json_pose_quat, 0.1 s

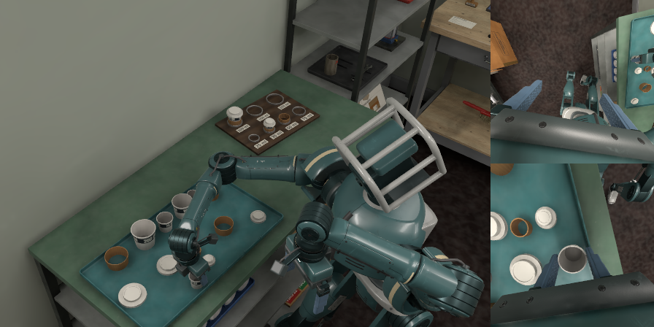R 481 -211 45, -20 -8 -98, -35 94 0, 50. L 377 176 428, 0 0 -100, 0 -100 0, 110. Base. Camera 820 736 1422, -34 -66 -67, -90 44 2
{"right": {"position": [0.481, -0.211, 0.045], "rotation": [0.108, 0.176, -0.978, 0.021], "gripper": 0.050}, "left": {"position": [0.377, 0.176, 0.428], "rotation": [0.000, 1.000, 0.000, 0.001], "gripper": 0.110}, "base": [0.000, 0.000, 0.000]}

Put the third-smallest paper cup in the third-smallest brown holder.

{"right": {"position": [0.481, -0.211, 0.046], "gripper": 0.045}}
